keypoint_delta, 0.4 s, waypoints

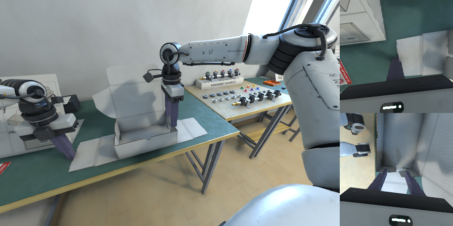R 5 296 408, 0 100 2, -31 -2 95, 65. L -381 373 278, -1 100 0, 94 1 34, 0. Base. Head -32 33. Camera 385, 0 55 84, 100 0 0

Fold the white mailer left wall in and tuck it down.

R501514503504499492500502500 L509475504506500503498500501 B500500500
